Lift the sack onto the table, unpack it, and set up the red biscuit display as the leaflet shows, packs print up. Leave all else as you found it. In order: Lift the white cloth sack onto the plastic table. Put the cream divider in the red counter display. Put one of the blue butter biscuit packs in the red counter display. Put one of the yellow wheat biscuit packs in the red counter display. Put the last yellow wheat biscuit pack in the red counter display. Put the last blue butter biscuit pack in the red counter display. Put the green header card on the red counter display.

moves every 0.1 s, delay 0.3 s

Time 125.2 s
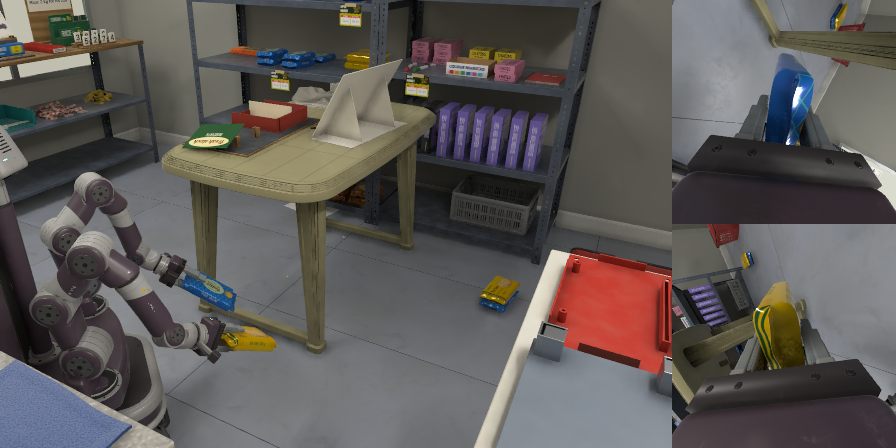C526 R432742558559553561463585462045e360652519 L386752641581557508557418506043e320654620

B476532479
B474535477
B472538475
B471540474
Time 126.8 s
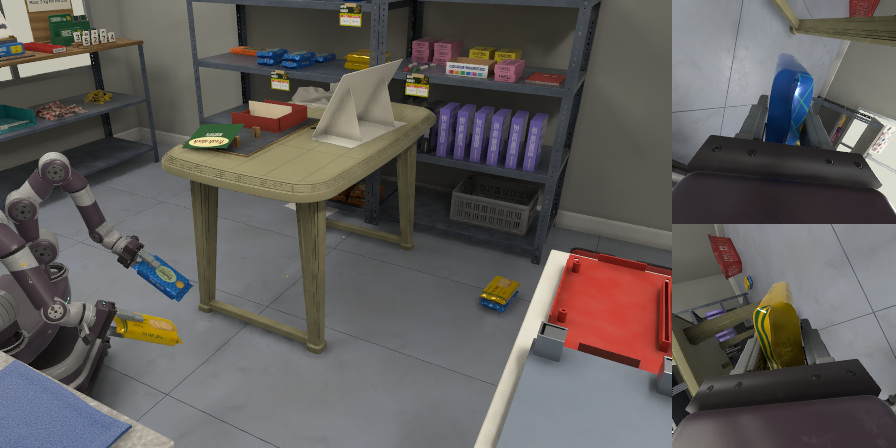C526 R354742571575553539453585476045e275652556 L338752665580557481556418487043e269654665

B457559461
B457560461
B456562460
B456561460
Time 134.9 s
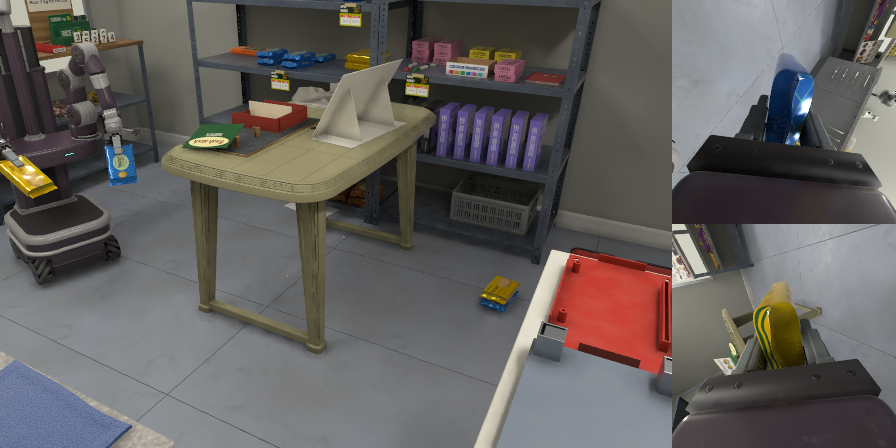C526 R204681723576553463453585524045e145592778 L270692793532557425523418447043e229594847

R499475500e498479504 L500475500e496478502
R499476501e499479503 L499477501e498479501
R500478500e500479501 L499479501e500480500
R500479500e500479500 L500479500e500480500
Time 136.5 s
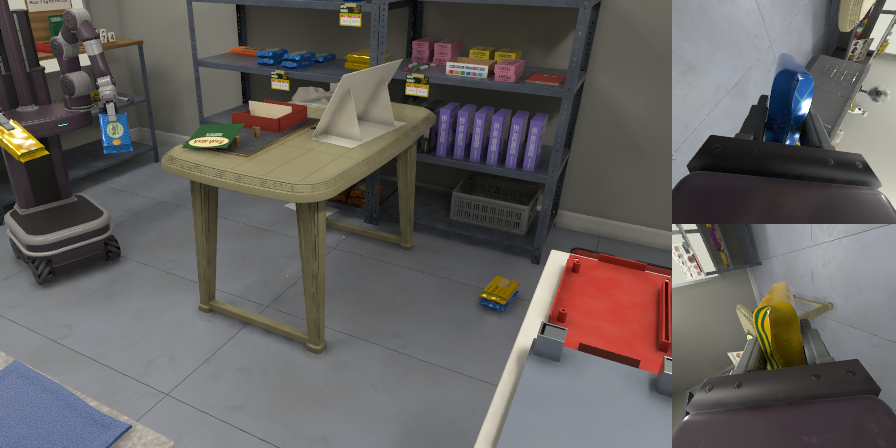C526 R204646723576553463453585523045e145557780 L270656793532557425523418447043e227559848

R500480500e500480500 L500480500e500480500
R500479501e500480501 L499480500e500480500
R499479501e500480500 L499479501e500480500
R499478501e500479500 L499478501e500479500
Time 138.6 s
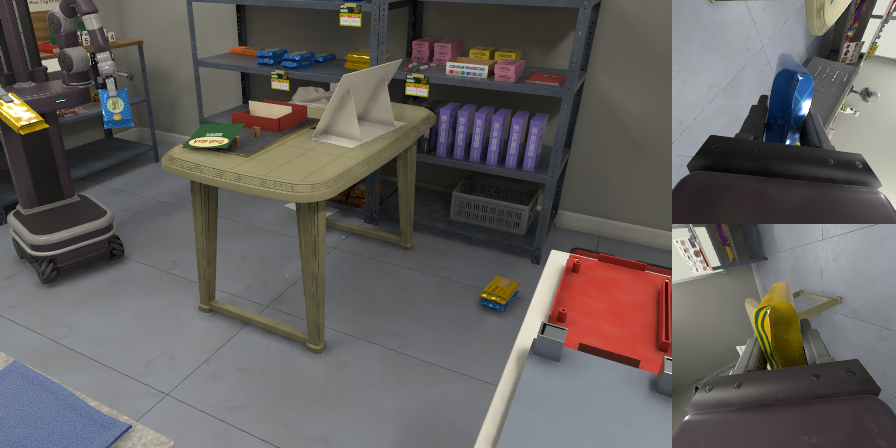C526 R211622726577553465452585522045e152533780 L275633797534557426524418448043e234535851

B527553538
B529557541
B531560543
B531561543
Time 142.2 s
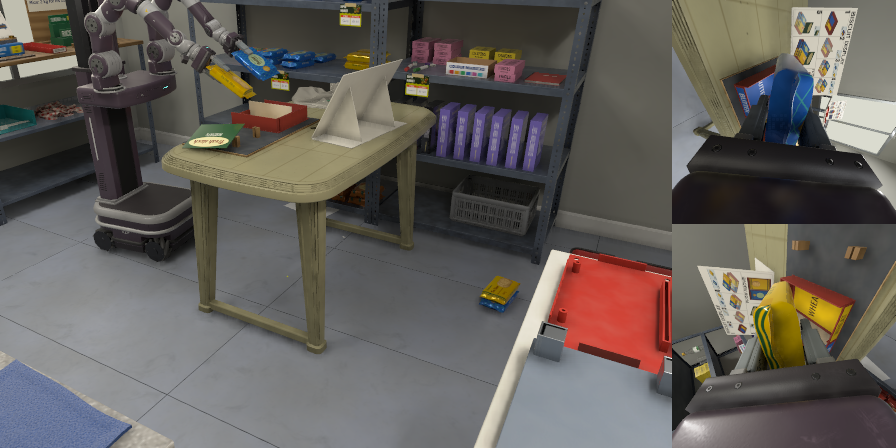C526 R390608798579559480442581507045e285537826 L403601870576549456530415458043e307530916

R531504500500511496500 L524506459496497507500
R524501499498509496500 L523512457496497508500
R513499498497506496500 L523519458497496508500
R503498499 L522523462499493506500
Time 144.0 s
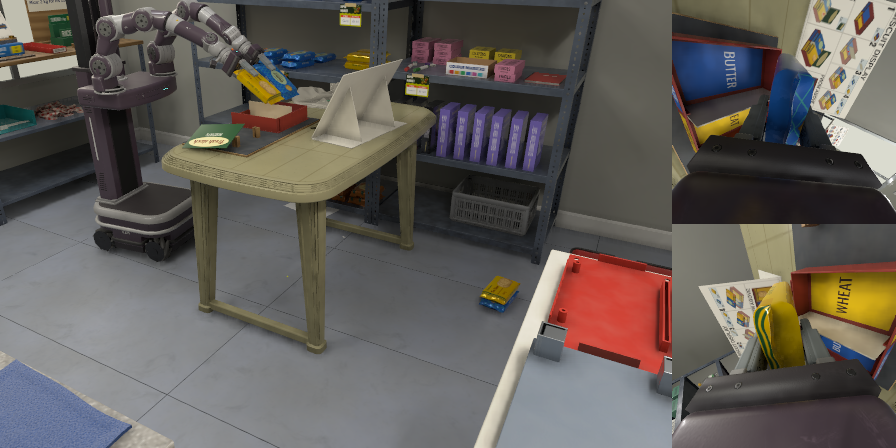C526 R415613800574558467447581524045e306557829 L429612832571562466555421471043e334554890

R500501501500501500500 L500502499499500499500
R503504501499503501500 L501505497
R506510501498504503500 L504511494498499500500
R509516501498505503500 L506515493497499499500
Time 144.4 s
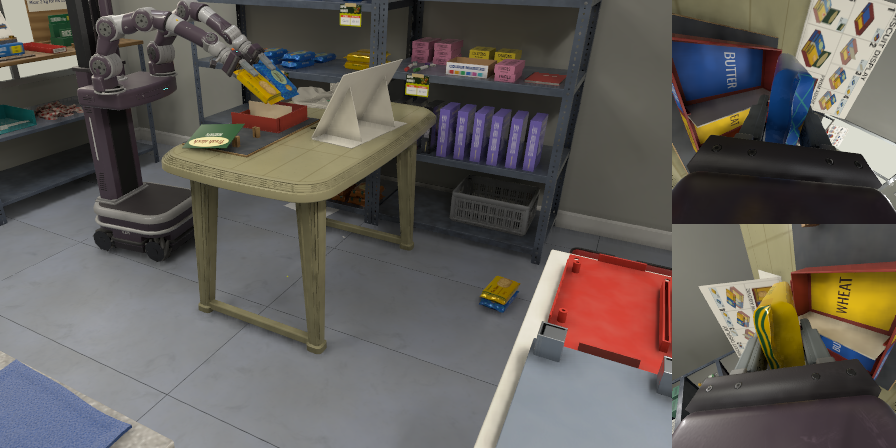C526 R415613800574558467447581524045e306557829 L429611832571562466555422471043e334554890

R508521500499504502500 L506521494497499499500
R506524499 L504525497
R504526498 L504525498
R503526498 L504526498
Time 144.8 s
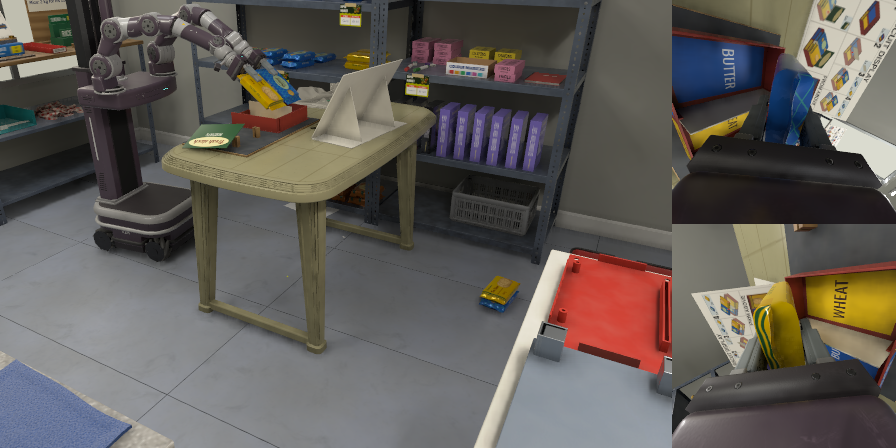C526 R418620800569561461445579526045e311562830 L432618829572561465555420474043e336558888

R504522498 L504522498
R504518498 L503517498
R504513497 L504512498
R504510497500500500529 L504510498500500500531
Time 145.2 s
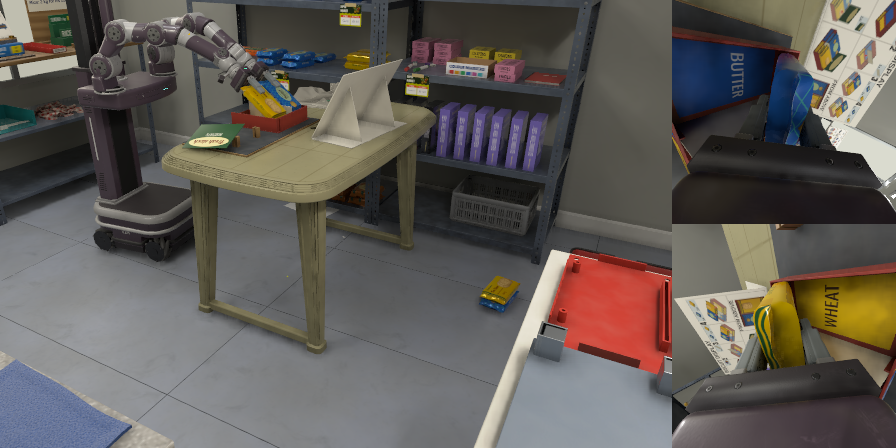C526 R421631800569561461445579526045e315570830 L434630828572561465555420475043e339567886

R503504498 L502505499
R500501500
L499498501500500499500
R498499501 L498499501
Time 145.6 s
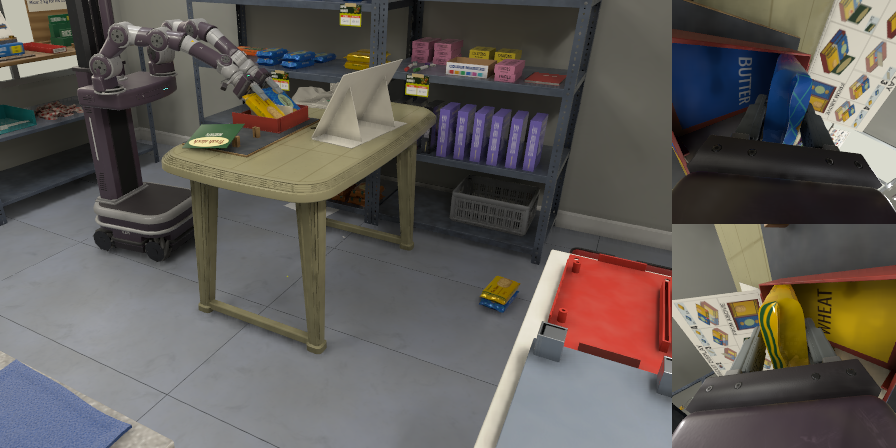C526 R423637798568561461444579526054e318576829 L436635827571561465555421475048e342573884

R493499504 L492501504
R487499507 L486502507
R483498509 L483501509
R483499509 L483502509
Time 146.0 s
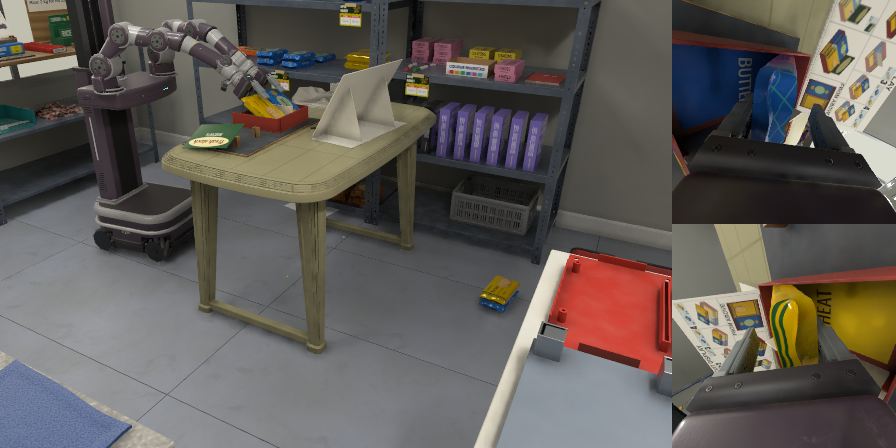C526 R423638798569561461444579526074e318576829 L436636827572560465555420475074e342574884

R484500508 L483503508
R484500508 L483502508
R484500508 L483500509
R484499508 L483500509
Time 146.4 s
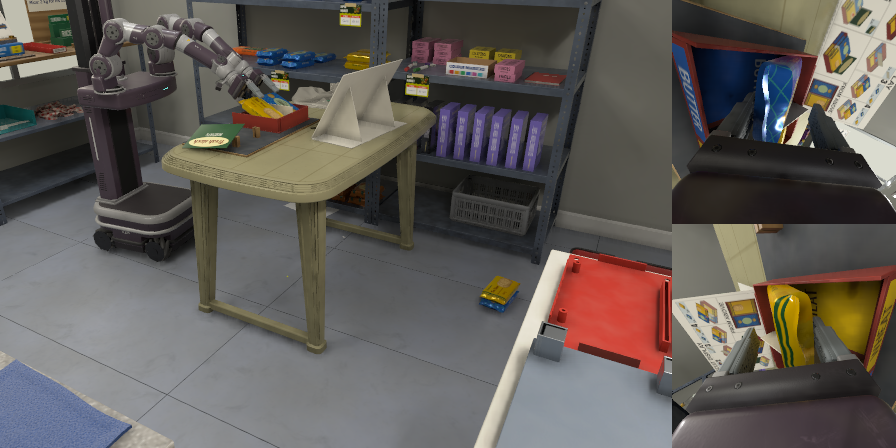C526 R416638802569561461445579526074e313574830 L429637831572560465554420475074e337573887

R484499508 L483499509
R483498509 L482496509
R481493510 L479489511500500501500
R479487510 L476483514499499502500
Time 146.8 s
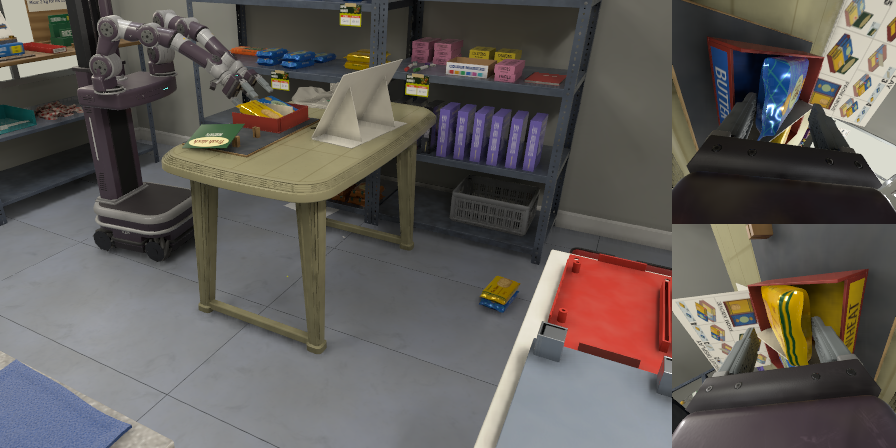C526 R410638805569561461445579526074e307572832 L423638834572560465554420475074e331573891

R474484509503502500500 L475484522497494506500
R469487506507505502500 L476490530494489511500
R461493499515511503500 L475495539490483516500
R454499494523516504500 L474499545487479519500
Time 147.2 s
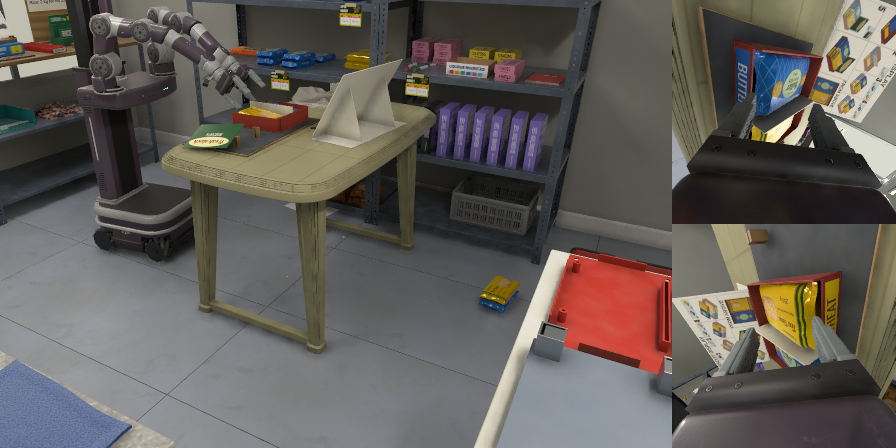C526 R401634809569561461445579527074e300569834 L413632839571561465556421477074e323568896

R450501492526519503500 L471500549486476520500
R449500492526521502500 L470499549486474520500
R448500493525523502500 L468499549486473518500
R448499494523525501500 L467499548486472517500
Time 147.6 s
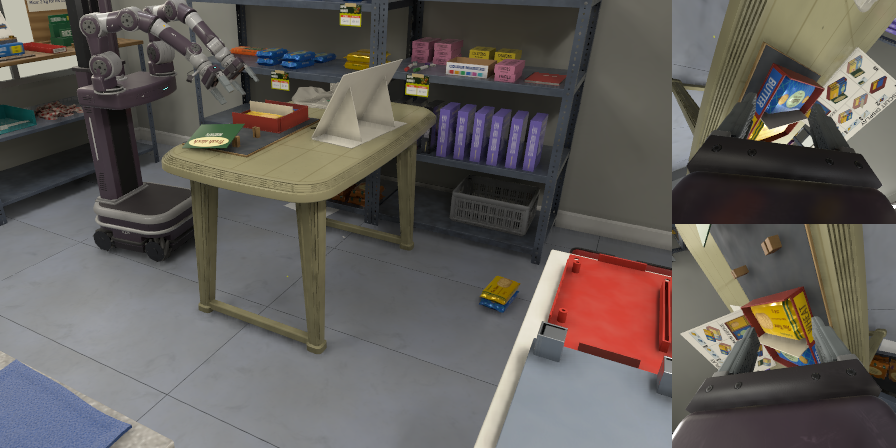C526 R384632808560573467450567555074e289557833 L402631857564571472575435507074e316555904

R448498495522526499500e485488499 L467499547486471516500e485471516
R449498496521526498500 L466499546487470514500
R449499496519527498500e488481500 L466500545488470513500e484476514
R449498496518528497500e489485501 L466499544487470512500e485475513
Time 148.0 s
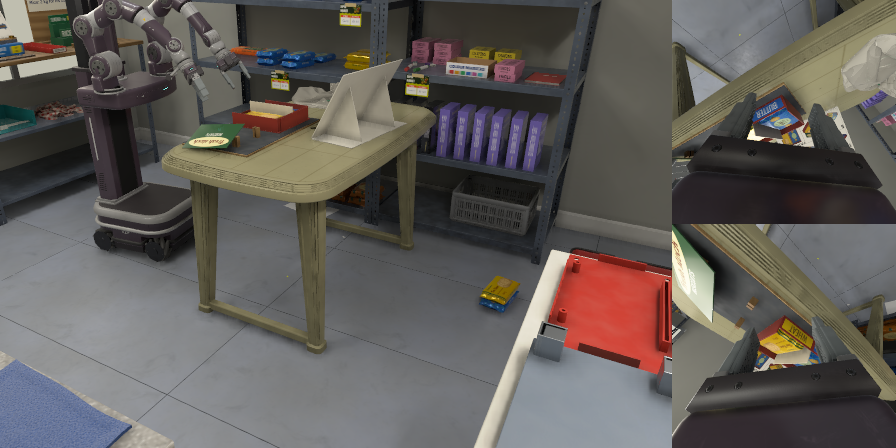C526 R361631805549583475476541588074e277546831 L388630877555581479576461551074e308542913

R451498496516528496500e488487500 L467501541488470510500e483480512
R454498497514527496500e489488502 L469500538489471509500e482485511
R464499498510521497500 L476500529492478507500
R477499498506514498500 L485500519495486504500
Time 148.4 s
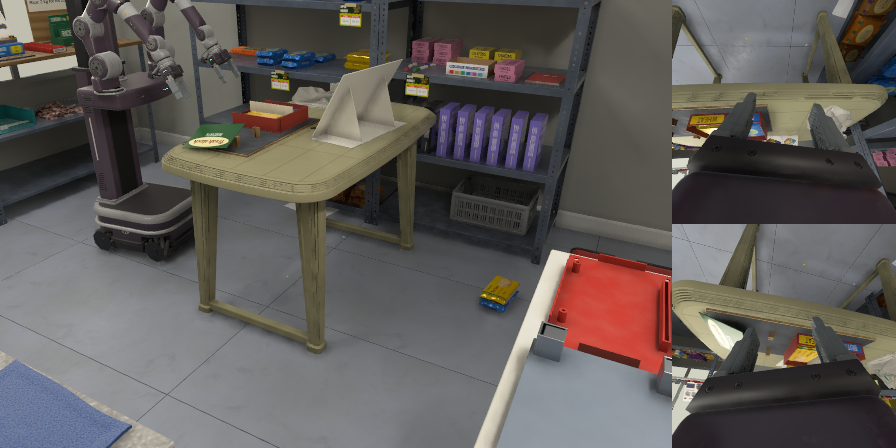C526 R340631803545587480516514598074e266536832 L373630895549586485550487586074e300531919

R489500498503507500500 L492501511498493502500
hold
hold
hold
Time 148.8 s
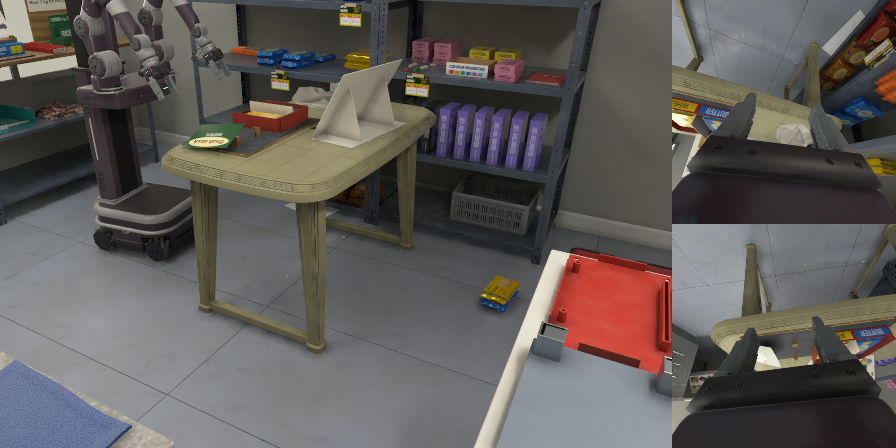C526 R328630802544588480541501591074e259529834 L364630905546588488526499597074e293527923

hold
hold
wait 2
R500500500 L500500500
hold
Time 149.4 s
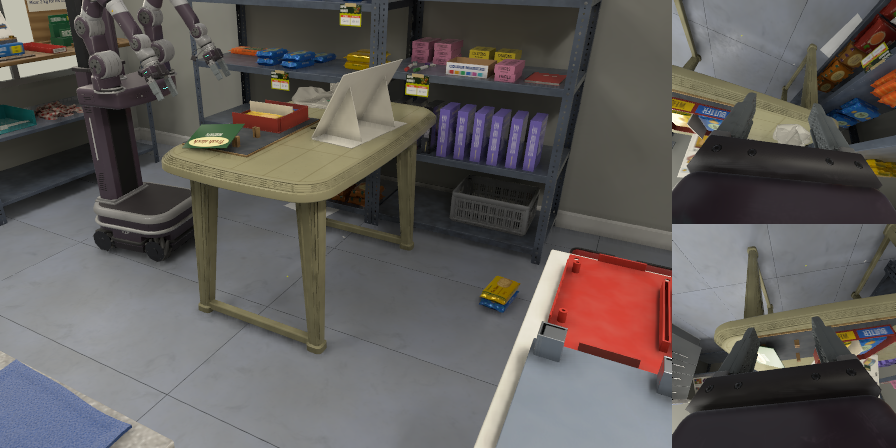C526 R327630802542588480542500591074e258529834 L364630906546588489524500597074e293527923

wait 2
L500499500
B500497502
B500493504
B501489505
B501485507
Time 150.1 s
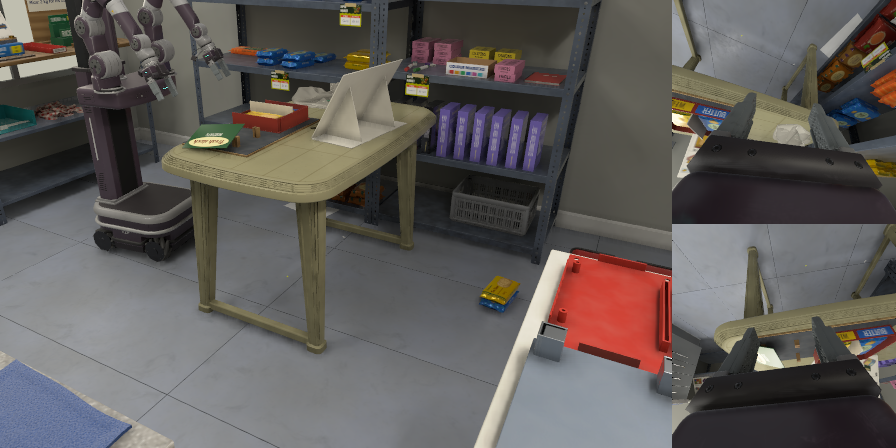C526 R327630802542588480542500591074e259529833 L364630906546588489524500597074e293527923

B501481509
B501478511
B501475513
B502471514
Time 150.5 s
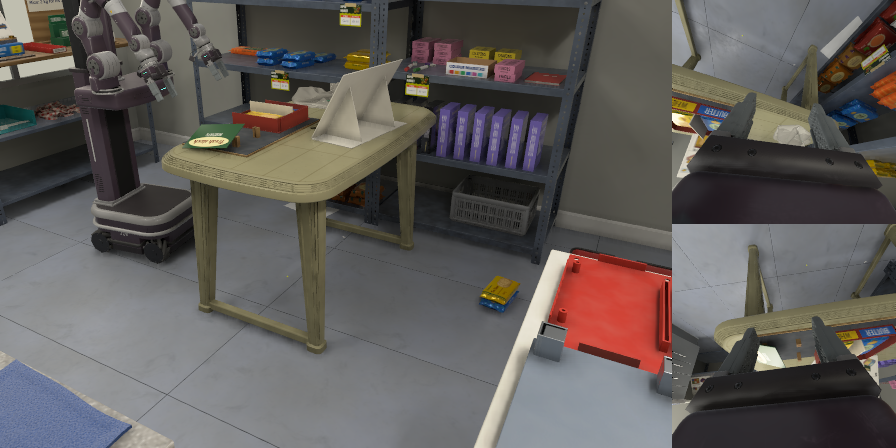C526 R327630798543588480541500591074e258529829 L362630903546588490522500598074e291527919

B502467516
B502464518
B502461520
B503457521
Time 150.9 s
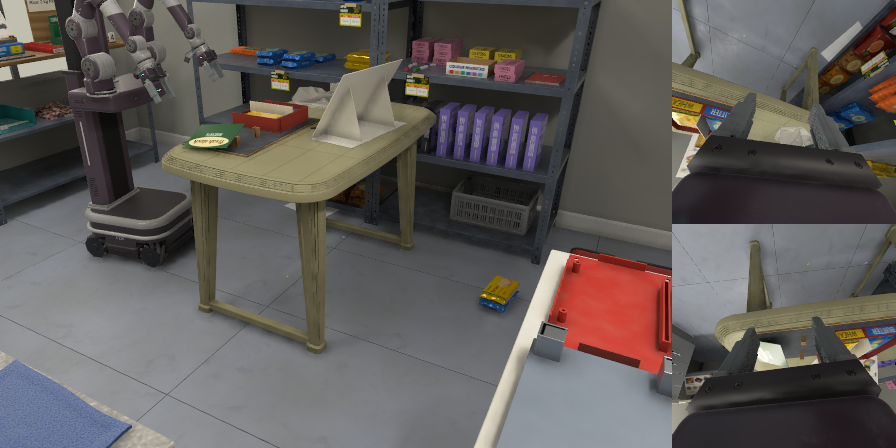C526 R327630790544588482537501593074e257529819 L358630896546588492518500598074e287527910

B503455522
B503452524
B503449526
B504446527
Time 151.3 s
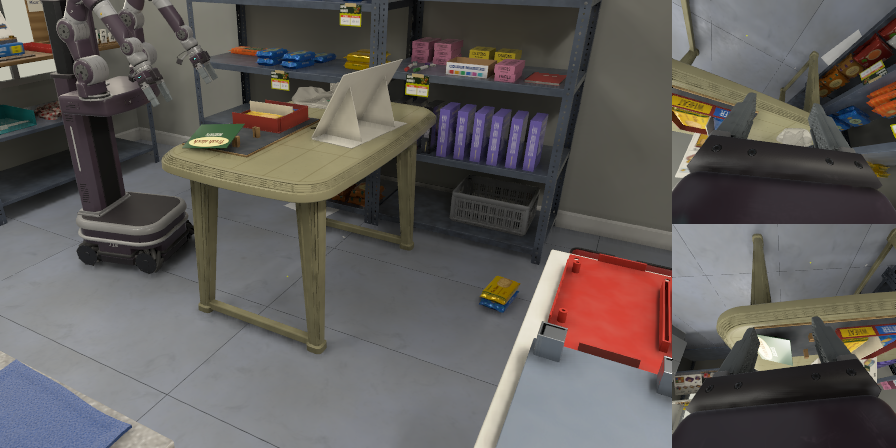C526 R328630777545588485531500595074e257529803 L352630885547588495512500599074e281527895

R500500499 B504444528
B504441529
B504438530
B505436532
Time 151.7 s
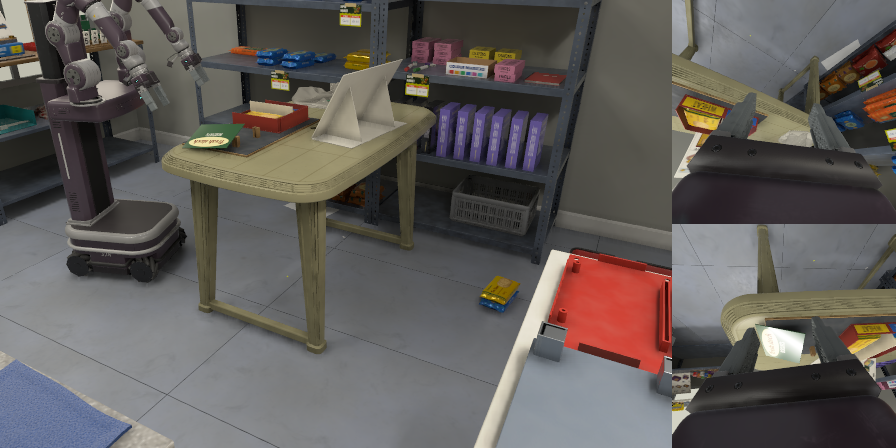C526 R331630761546588488524500597074e257529782 L346630871547588498504500600074e274527876

B505435533
B505433533
B505432534
B505430535
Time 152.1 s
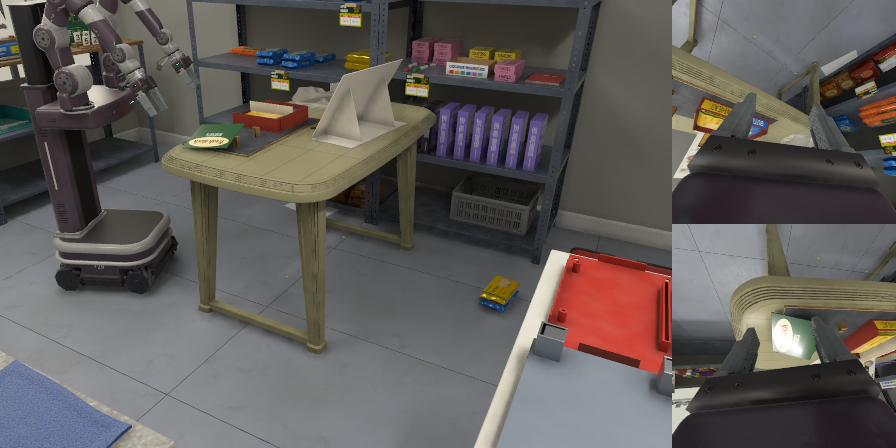C526 R336630742547588493514500599074e261529756 L341630853547588503495500600074e269527852

B505429535
B506427536
B506426537
B506425538
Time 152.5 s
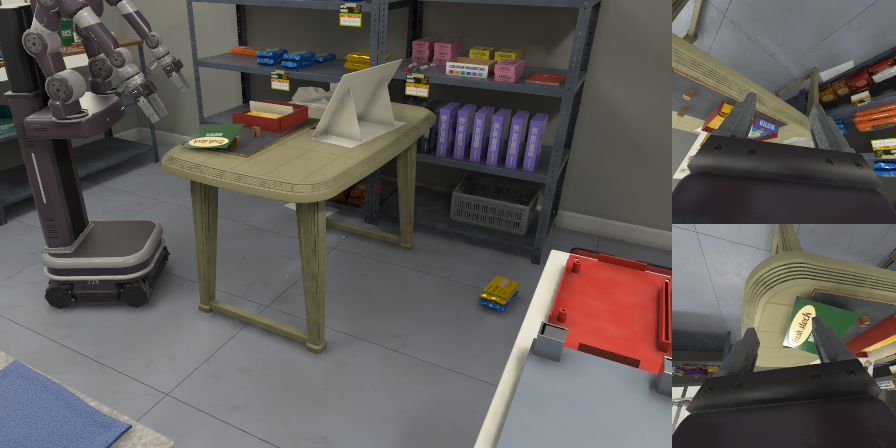C526 R343630722547588498504500600074e267529728 L336630833547588508484500599074e265527824

B506424538
B506424537
B505425537
B505425538
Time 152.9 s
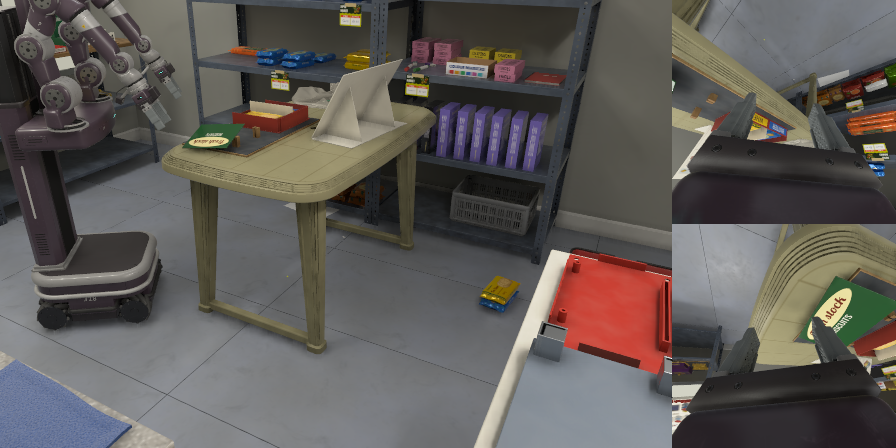C526 R353630701547588503493500600074e277529699 L334630811545588513473500596074e264527794

B506424538
B506425537
B506425537
B506426537
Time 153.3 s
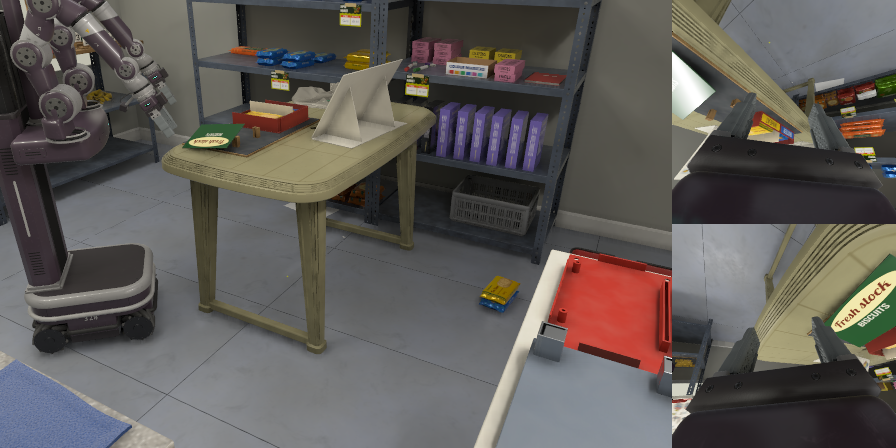C526 R366630681546588509481500598074e290529671 L334630788544588518462500593074e266527763

B506427537
B505428536
B505428535
B505431534
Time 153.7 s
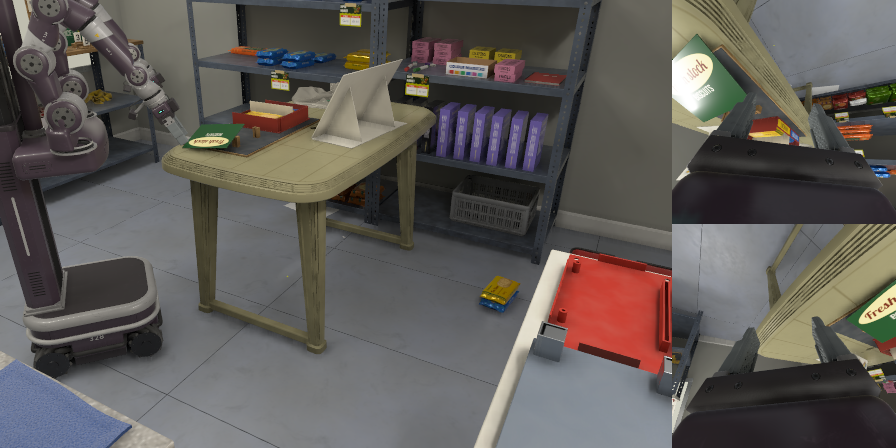C526 R381631663545588514470500595074e307529644 L337630765541588523452500588074e273527734

B505433534
B505433533
B505436532
B505438531
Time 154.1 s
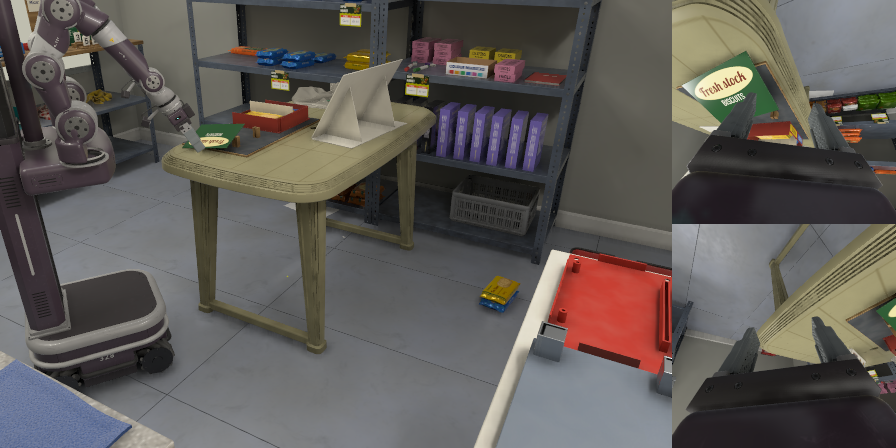C526 R396631648543588519460500592074e325529621 L342630745539588527443500582074e281527706

B504440530
B504442529
B504445527
B503448526
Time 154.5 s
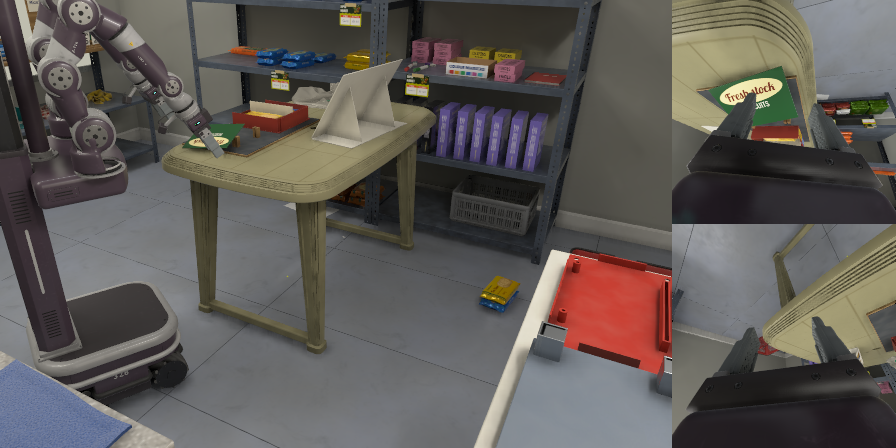C526 R412631636541588523451500587074e344529601 L349630727536588531435500576074e292527682

B503450525
B503453523
B503456522
B503459520
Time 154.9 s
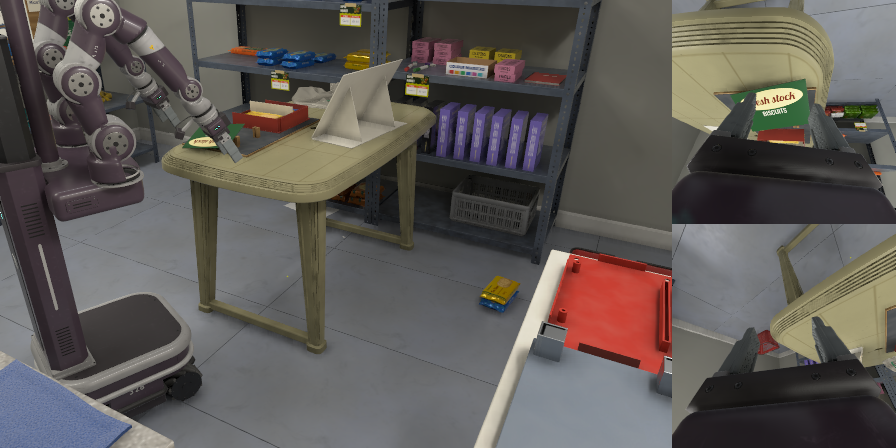C526 R426631626539588526444500583074e361529586 L355630712533588534429500570074e303527662

B502462519
L500500500 B502466517
B502470515
B502473513
